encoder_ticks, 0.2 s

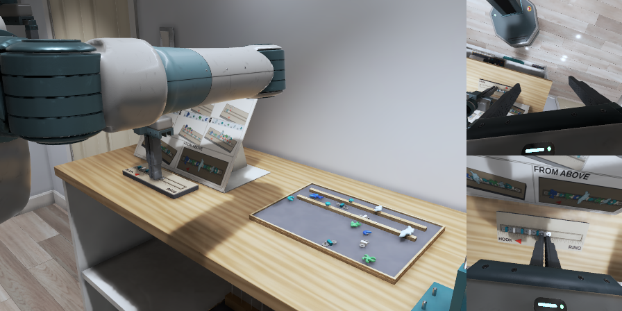R joints 86 21 -96 99 -95 83 104, 588 -45 33, 0 0 -100, -43 -90 0, 5. L joints 114 54 -89 115 -68 102 -116, 502 287 302, 0 0 -100, 0 100 0, 128. Torso joints 701. Base. Camera -302 -592 456, 88 32 -34, 34 -94 -1
3031,2292,952,3172,968,2990,3226,5,3348,2658,1031,3357,1271,3207,725,128,701,0,0,2048

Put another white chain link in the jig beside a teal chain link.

3030,2292,952,3170,968,2990,3225,20,3348,2658,1031,3356,1271,3207,725,128,701,0,0,2048
